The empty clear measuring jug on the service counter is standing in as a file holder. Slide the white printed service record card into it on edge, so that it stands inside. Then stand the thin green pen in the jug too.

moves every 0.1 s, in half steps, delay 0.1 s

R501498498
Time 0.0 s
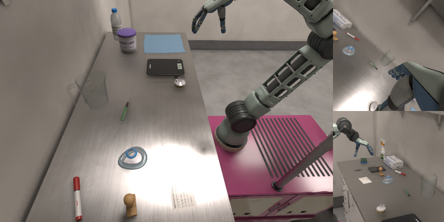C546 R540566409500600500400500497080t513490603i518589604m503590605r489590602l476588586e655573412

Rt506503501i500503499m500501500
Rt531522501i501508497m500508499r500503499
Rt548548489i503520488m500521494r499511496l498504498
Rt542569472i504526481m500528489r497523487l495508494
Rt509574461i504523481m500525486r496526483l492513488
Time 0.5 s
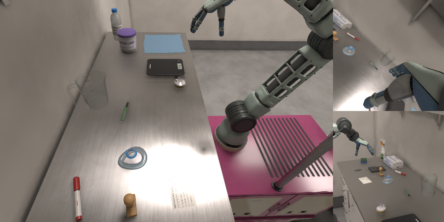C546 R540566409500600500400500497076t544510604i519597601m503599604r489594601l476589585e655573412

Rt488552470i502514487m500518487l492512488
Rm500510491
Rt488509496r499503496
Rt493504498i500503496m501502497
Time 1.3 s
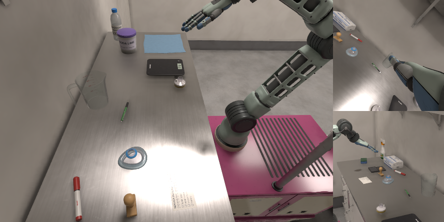C546 R539569405500600499401500490024t547587563i522619583m504627588r485621582l467601574e655573414

R476558428497464503500
R477558427496464505500
R477558427496464505500t501500500
R477558427496462505500
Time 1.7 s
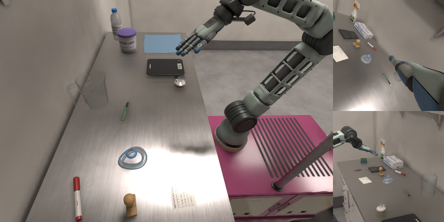C546 R533582390498600497407497464023t547587563i522619583m503627588r485622582l467601574e653573421

R479556428496464505500
R477558427497464503500
R477558427497462503500t499501500
R477558427495462503500
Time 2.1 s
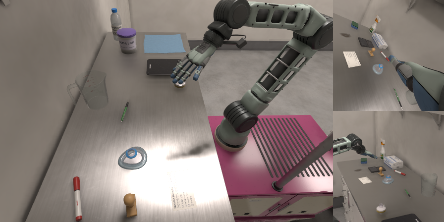C546 R528595374496600494420494440023t548587563i522619583m503627588r485622582l467601574e646570427

R477558427495464503500
R477560427496464505500
R479556428496464505500
R477556427497464503500
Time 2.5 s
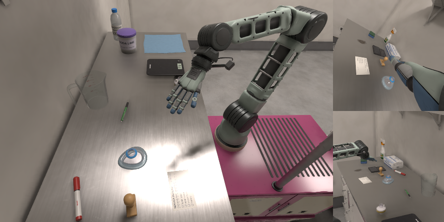C546 R523608358496599490441490420023t547587562i522619583m503627588r485622582l467601574e632566430

R476558428497464503500
R476560431496464505500
R481566438496464505500
R483574445496464502500
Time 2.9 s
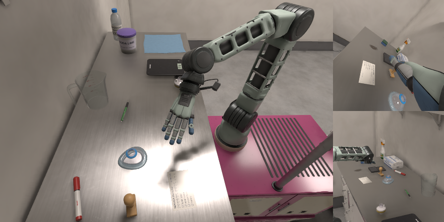C546 R517621342496599487466487407023t547587562i522619583m503627588r485622582l467601574e615562424

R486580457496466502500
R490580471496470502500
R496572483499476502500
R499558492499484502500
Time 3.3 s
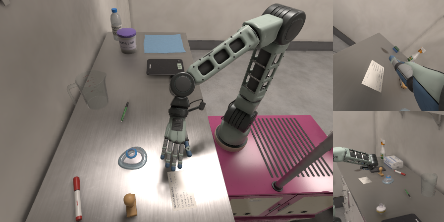C546 R514638332499599484490483402023t547587562i522619583m503627588r485622582l467601574e601561413

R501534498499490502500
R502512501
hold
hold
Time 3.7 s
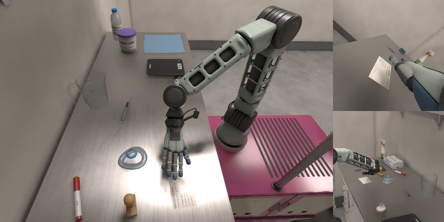C546 R514647331499599483498483401023t547587562i522619583m503627588r485622582l467601574e596561408

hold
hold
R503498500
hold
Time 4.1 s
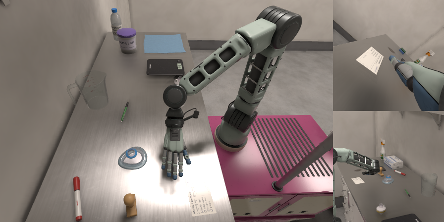C546 R514647331499599483498483401023t547587562i522619583m503627588r485622582l467601574e596561408

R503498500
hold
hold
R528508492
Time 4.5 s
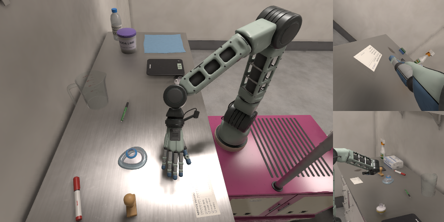C546 R514647331499599483498483401023t547587562i522619583m503627588r485622582l467601574e596561408

R554518485500502500500
R571526480
R573528480500504500500
R566528482
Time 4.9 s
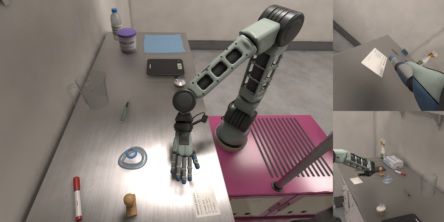C546 R521649329499599483498483401023t547587562i522619583m503627588r485622582l467601574e600561411

R553528486500502500500
R533528491
R519528495
R510528498
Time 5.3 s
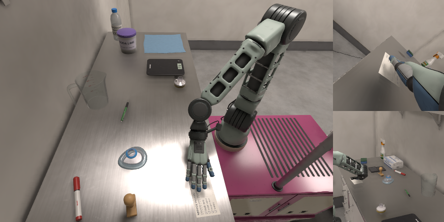C546 R535657326499599483496483402023t547587562i522619583m503627588r485622582l467601574e603561414

R504528498
R500516500
hold
Ri501501498
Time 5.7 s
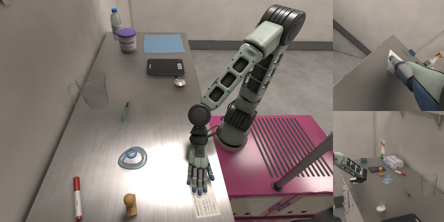C546 R536662325499598483496483402024t547587562i522619583m503629586r485622582l467601574e601561412

Rm500501499
R502502501i501501498
R501500514501490498500i501502497
R500500526500480500500m500500499
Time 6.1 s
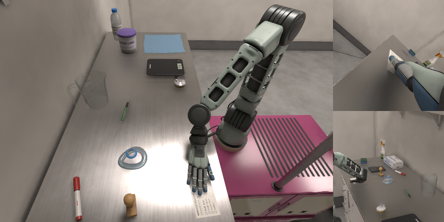C546 R535662325499598482496482402024t547587562i522619583m503630585r485622582l467601574e601561412

R500500531502476501500i500501497m501499500
R500500531503476500500i500501496m501500499
R500500531501474498500m501500499
R500500531500474500500i500500498m501499500
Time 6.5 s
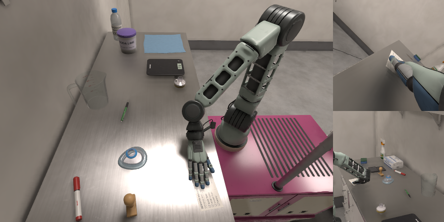C546 R536662332502598483512482402025t547587562i523621582m503630585r485622582l466601574e600561411

R499500530502476501500i500499501m501499499l500502498
R499500530503476500500i500499502m501499499
R501500527503474500500i500499503m501500498l500502498
R501500527502474501500m501500498l500502498
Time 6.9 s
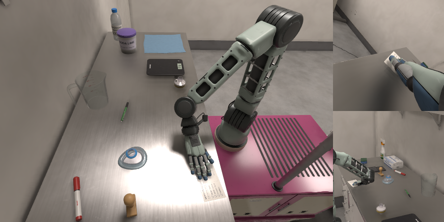C546 R535662338505598483528482406025t547587562i523620581m504630585r485622582l466602573e597561409

R501500527500474500500i500501500m501501496
R501500524501474498500
R501500524503474500500m500502494
R502498523502476501500i500501499m500499501
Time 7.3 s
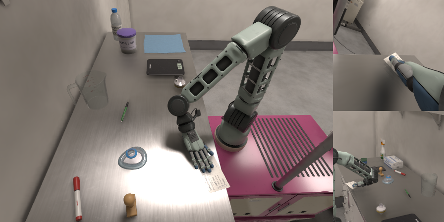C546 R535662344509598484548482414025t547587562i523621581m504630583r485622582l467604571e594562407

R502498523502476501500m499501500
R502498523500476500500i500501499m499498505
R502496517501478498500m500499502
R503490513501482498500m500498504
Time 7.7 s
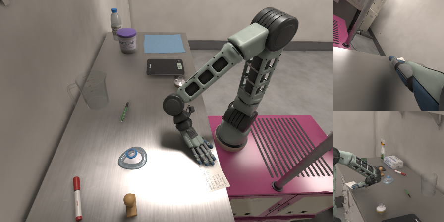C546 R535662349511598486563482425026t547587562i523622580m504631582r485622582l467604571e591562405

R504476508500490500500
R506462499
R512444489
R515434481
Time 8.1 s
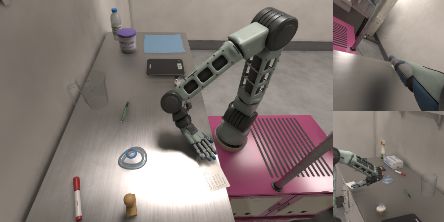C546 R536658351512598487569482430026t547587562i523622580m504629585r485622582l467604571e592562405

R514438483
R511452486
R509472492
hold
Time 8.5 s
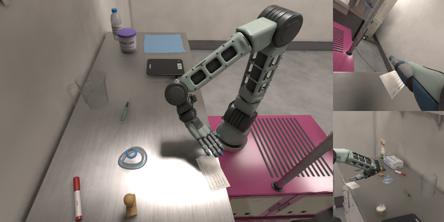C546 R538646348512598488569483430025t547587562i523622580m504629586r485622582l467604571e598561410

hold
R500500500
hold
hold
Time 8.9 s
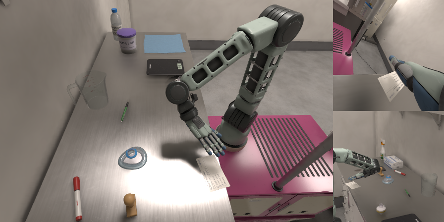C546 R539644347512598488569482430025t547587562i523622580m504629586r485622582l467604571e598561411

R504506498500510500500
R505512497500522500500
R507516498502530501500
R508518496502532501500
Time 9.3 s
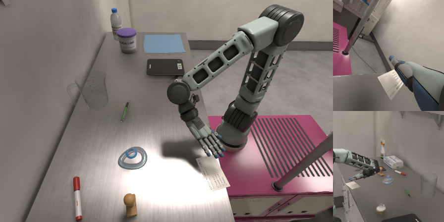C546 R539646347512598487563482425025t547587562i523622580m504629586r485622582l467604571e600561412

R508522496500534500500
R507520495499534502500
R507520495499534502500
R508520496500532500500e521502528
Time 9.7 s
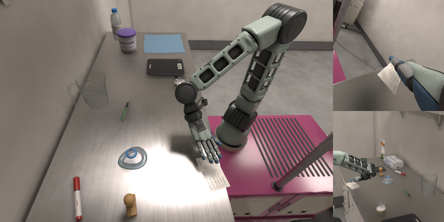C546 R540650346508599485545483413025t547587562i523622580m504629586r485622582l467604571e605561417

R507520495500528500500
R507520495499524502500
R504524498499516502500
R503532500500508500500
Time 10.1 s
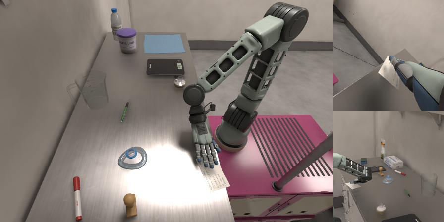C546 R541655345505599483524483405025t547587562i523622580m504629586r485622582l467604571e609562421

R501534498500504500500
R502530501500500500500
R498518512500490500500
R494506523502482501500m500497503
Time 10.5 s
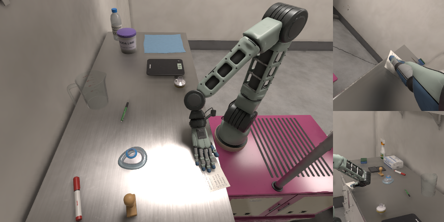C546 R541662345504598483518482403026t547587562i523622580m504630585r485622582l467604571e607561419

R491502529502478501500m501497503
R490500531502476501500
R491500529503474500500r500499502
R491500529503474500500
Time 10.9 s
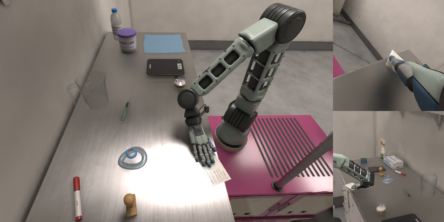C546 R540663351506598483533482407026t547587562i523622580m503631583r485622581l467604571e603561416

R491500529503474500500
R493502528503476500500m501496504r501499501
R491500526502476501500
R492500525502474501500r501498502
